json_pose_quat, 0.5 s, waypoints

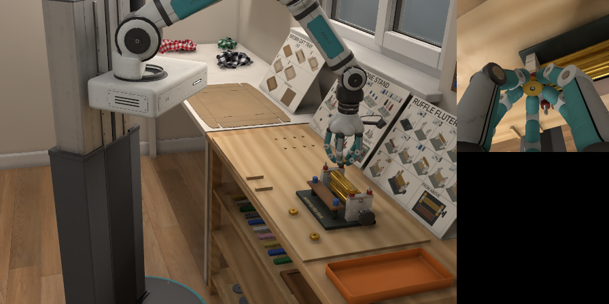R 587 260 127, 1 0 -100, -62 -78 -1, 24, tips 0 -19 147, 19 -5 147, 11 17 147, -13 17 147, -19 -6 148. Base. Camera 838 -1254 792, -35 85 -40, 92 39 3
{"arm": {"position": [0.587, 0.260, 0.127], "rotation": [0.003, -0.944, 0.330, -0.003], "gripper": 0.024, "thumb": [0.000, -0.019, 0.147], "index": [0.019, -0.005, 0.147], "middle": [0.011, 0.017, 0.147], "ring": [-0.013, 0.017, 0.147], "little": [-0.019, -0.006, 0.148]}, "base": [0.000, 0.000, 0.000]}

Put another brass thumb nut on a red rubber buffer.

{"arm": {"position": [0.587, 0.260, 0.130], "rotation": [0.000, -0.984, -0.178, -0.004], "gripper": 0.032, "thumb": [0.000, -0.023, 0.146], "index": [0.022, -0.006, 0.147], "middle": [0.014, 0.019, 0.146], "ring": [-0.014, 0.020, 0.147], "little": [-0.023, -0.007, 0.147]}}
